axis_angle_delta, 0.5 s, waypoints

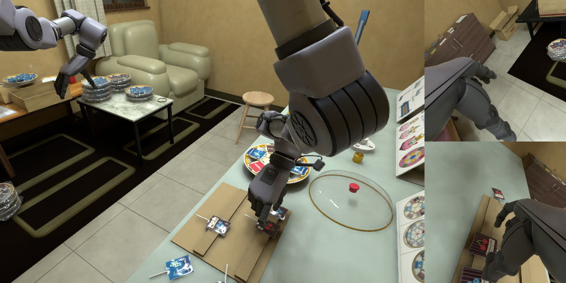R 80 -398 51, -3 -4 -100, -70 72 -1, 30, tips 15 15 109, 24 77 109, 5 43 74, -11 40 66, -27 38 59. L 567 236 210, 8 -2 -100, 49 -87 6, 96, tips 15 12 123, 26 -105 124, 5 -106 125, -16 -106 122, -40 -102 103. Base. Camera -368 -214 572, 84 -5 -54, -5 -100 3

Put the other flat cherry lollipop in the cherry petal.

right position: 0.0 0.1 -2.5; rotation: -0.11 0.72 -0.69 0.1; gripper: 3.3; thumb: 0.0 -0.2 0.2; index: 0.0 0.2 0.3; middle: 0.0 0.0 0.0; ring: 0.0 0.0 0.0; little: 0.0 0.0 0.0
left position: 0.0 0.0 0.0
base: 0.0 0.0 0.0
